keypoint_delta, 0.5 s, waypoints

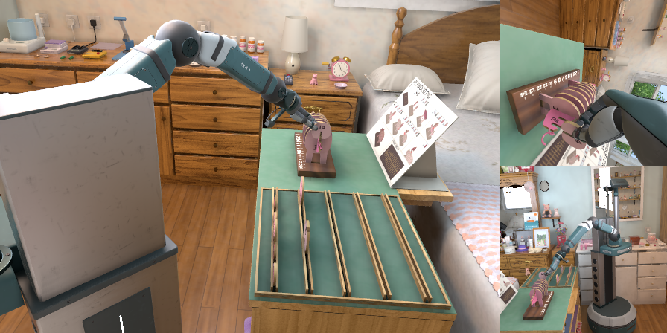R 226 521 1222, 78 62 -4, -4 11 99, 0, tips 16 39 124, 20 55 125, 5 53 125. Base. Camera 706, 2 49 87, 100 -3 0

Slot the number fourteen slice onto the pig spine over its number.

R502522501499500504500499495t499516494i500492497m499491496 B500500500
